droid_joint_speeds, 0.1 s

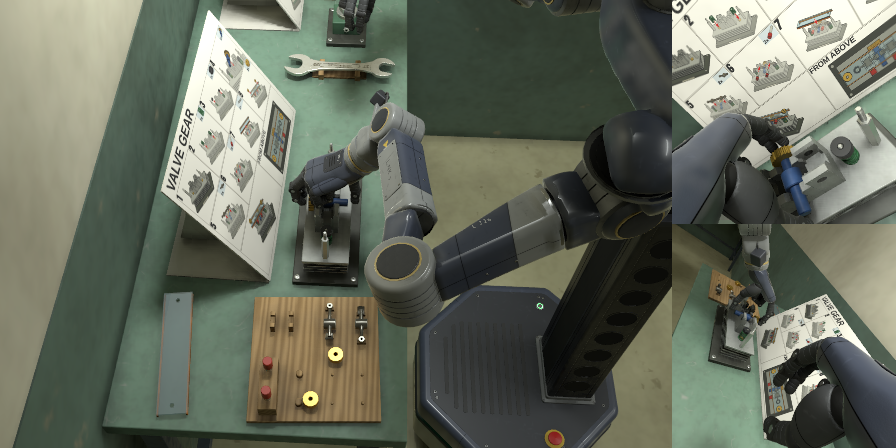R joints 77 55 -54 86 101 -98 -63, 431 -331 223, 12 27 -96, 37 88 29, 32, tips 15 24 124, 24 70 125, 6 70 125, -10 40 66, -21 39 59. L joints 18 76 -102 99 37 -79 90, 476 4 105, -1 0 -100, -100 1 1, 79, tips 15 0 124, 24 -93 126, 7 -94 126, -10 -41 61, -22 -40 55. Torso joints 665. Base. Camera 417 814 1217, 3 -56 -83, -100 -5 0

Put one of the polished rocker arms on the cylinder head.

[0.00, 0.01, 0.00, 0.01, 0.00, 0.00, 0.02, 0.67, 0.000, 0.000, 0.000, 0.000, 0.000, 0.000, 0.000, 0.000, 0.000, 0.000, 0.000, 0.000, 0.000, 0.000, 0.000, 0.37, 0.30, 0.10, 0.31, 0.31, 0.28, -0.55, 0.35, 0.000, -0.060, 0.000, 0.000, 0.056, 0.000, -0.005, 0.061, 0.000, 0.000, 0.007, 0.010, 0.003, 0.008, 0.010, -0.003, 0.000, 0.000, 0.00]
